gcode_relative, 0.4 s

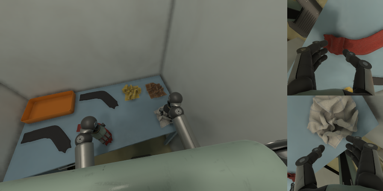R 423 -235 905, 1 1 -100, -57 -82 -1, 57, tips 0 -38 145, 23 37 147, 0 37 147, -23 37 147. L 359 237 868, -1 0 -100, 74 67 -1, 40, tips 0 30 145, 23 -28 147, 0 -28 146, -23 -29 146. Base. Head -9 54. Camera 125 -11 1625, 58 -9 -81, -15 -99 0

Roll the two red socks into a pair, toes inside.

T1 G91 G1 X0.0 Y0.0 Z0.0 A0.0 B0.0 C0.0 S57.3
T2 G91 G1 X-14.5 Y-11.5 Z-18.7 A0.1 B0.0 C-0.8 S37.7
T2 M100 (thumb) 0.0 0.8 0.9
T2 M100 (index) 0.0 0.4 0.0
T2 M100 (middle) 0.0 1.8 0.0
T2 M100 (ring) 0.0 2.5 0.0
